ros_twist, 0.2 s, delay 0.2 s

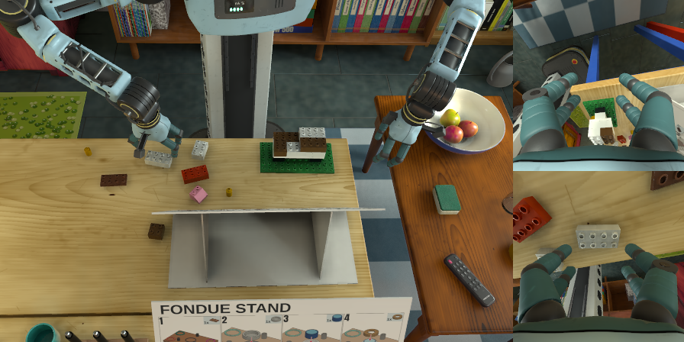R 275 -279 50, -19 8 -98, -42 -91 1, 72, tips 18 -44 131, 19 44 131, -19 44 131, -19 -44 131. L 427 264 81, -9 -19 -98, 91 -42 0, 55, tips 18 35 131, 19 -36 131, -19 -36 131, -19 35 131. Base. Camera 1024 -238 1001, -54 16 -83, 23 97 4

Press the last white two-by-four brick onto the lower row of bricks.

right_twist: {linear: {x: 0.004, y: -0.002, z: -0.041}, angular: {x: 0.00, y: 0.00, z: 0.00}}
right_gripper: {position: 0.072}
right_thumb: {thumb_x: 0.000, thumb_y: 0.000, thumb_z: 0.000}
right_index: {index_x: 0.000, index_y: 0.000, index_z: 0.000}
right_middle: {middle_x: 0.000, middle_y: 0.000, middle_z: 0.000}
right_ring: {ring_x: 0.000, ring_y: 0.000, ring_z: 0.000}
left_twist: {linear: {x: 0.000, y: 0.000, z: 0.000}, angular: {x: 0.00, y: 0.00, z: 0.00}}
left_gripper: {position: 0.056}
left_thumb: {thumb_x: 0.000, thumb_y: 0.000, thumb_z: 0.000}
left_index: {index_x: 0.000, index_y: 0.000, index_z: 0.000}
left_middle: {middle_x: 0.000, middle_y: 0.000, middle_z: 0.000}
left_ring: {ring_x: 0.000, ring_y: 0.000, ring_z: 0.000}
cmd_vel: {linear: {x: 0.000, y: 0.000}, angular: {z: 0.00}}
